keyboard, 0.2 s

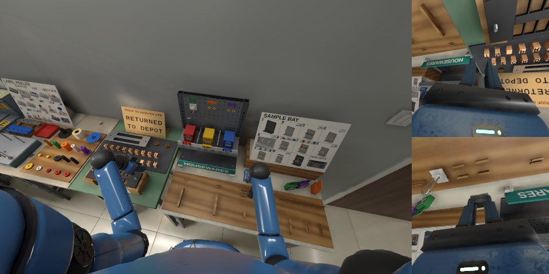R 239 796 341, 10 96 25, -98 5 21, 25. L -325 709 373, 26 91 33, -80 1 60, 24. Base. Camera 925, 0 78 62, 100 0 0

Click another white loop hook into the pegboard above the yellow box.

R> a25 r24 w19 i7 l2 x25
